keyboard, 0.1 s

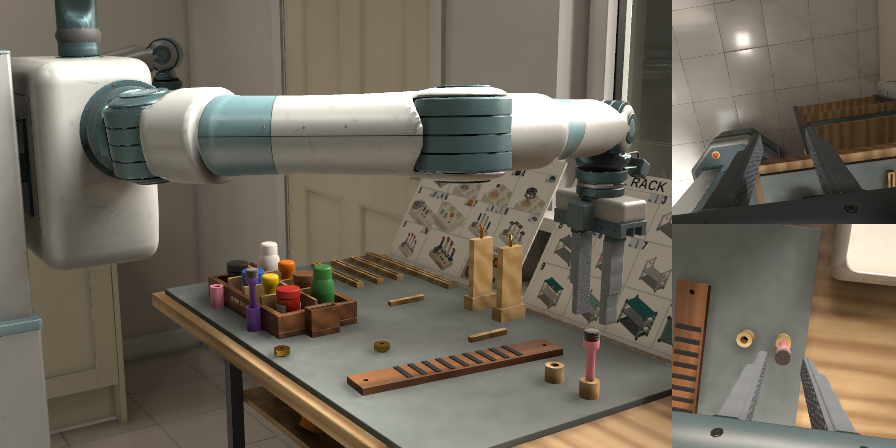R 358 398 1217, 0 100 0, 48 0 -88, 43. L -372 316 1990, 0 100 0, 86 0 51, 54. Base. Camera 541, 0 22 98, 100 1 0

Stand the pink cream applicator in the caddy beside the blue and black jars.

R> a1 f10
